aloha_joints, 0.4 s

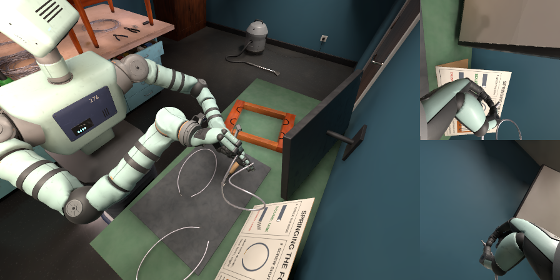R joints 80 10 -45 87 3 -94 104, 624 79 469, 88 10 -47, 48 -15 86, 0, tips 15 31 91, 17 42 92, 5 37 59. L joints 37 55 -45 94 -67 -19 -69, 620 212 256, 57 -59 57, -73 -4 68, 0, tips 16 -31 92, 16 -42 92, 5 -38 52. Torso joints 262. Base. Camera 720 -182 834, -37 54 -76, 82 58 1
[0.645, 0.960, -0.792, 1.646, -1.178, -0.329, -1.198, 0.00, 0.016, -0.031, 0.092, 0.016, -0.042, 0.092, 0.005, -0.038, 0.052, 1.390, 0.182, -0.793, 1.514, 0.048, -1.640, 1.809, 0.00, 0.015, 0.031, 0.091, 0.017, 0.042, 0.092, 0.005, 0.037, 0.059, 0.262, 0.000, 0.000, 0.000]

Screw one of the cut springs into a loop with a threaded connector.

[0.657, 0.972, -0.806, 1.620, -1.325, -0.336, -1.212, 0.01, 0.019, -0.055, 0.072, 0.021, -0.021, 0.072, 0.005, -0.038, 0.052, 1.346, 0.209, -0.805, 1.576, 0.028, -1.649, 1.805, 0.00, 0.015, 0.036, 0.088, 0.017, 0.037, 0.089, 0.005, 0.037, 0.059, 0.262, 0.000, 0.000, 0.000]
